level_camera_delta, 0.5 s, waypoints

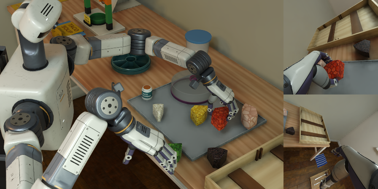R 12 823 825, 0 100 0, 100 0 -10, 96, tips 15 -12 123, 21 106 124, 4 106 125, -13 107 122, -28 104 102. L 289 1059 1307, 0 100 -1, -91 1 42, 51, tips 15 -12 124, 24 -78 125, 6 -79 125, -10 -40 59, -21 -39 54. Base. Camera 1156, 0 59 81, 100 1 0

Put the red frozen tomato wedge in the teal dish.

R499499500 L439470607500485500486t501476496i499512498m500513497r500499497l500499498 B500500500
